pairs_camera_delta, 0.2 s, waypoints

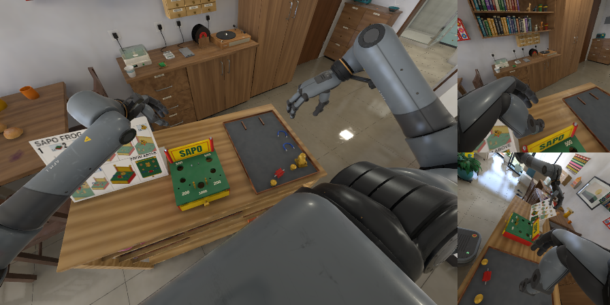R 260 -138 565, 1 58 82, -100 3 -2, 66, tips 17 5 123, 27 88 125, 6 87 125, -13 40 67. L -227 -122 574, 48 32 81, 31 81 -50, 35, tips 17 -21 123, 26 -72 125, 6 -73 124, -15 -73 121. Base. Head -33 54. Camera 1597, 0 -59 -81

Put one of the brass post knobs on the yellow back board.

R: position x=-11 y=+52 z=+33 rotation rx=+0.0 ry=-0.7 rz=-0.1 grip=-9 thumb thumb_x=+0 thumb_y=+8 thumb_z=+0 index index_x=+0 index_y=-6 index_z=+0 middle middle_x=+0 middle_y=-3 middle_z=-1 ring ring_x=+0 ring_y=+0 ring_z=+0 | L: position x=+0 y=+0 z=+0 grip=+1 thumb thumb_x=+0 thumb_y=+0 thumb_z=+0 index index_x=+0 index_y=+0 index_z=+0 middle middle_x=+0 middle_y=+0 middle_z=+0 ring ring_x=+0 ring_y=+0 ring_z=+0 | base forward=+0 left=+0 turn_left=+0.0 | head pan=+0.1 tilt=+0.0
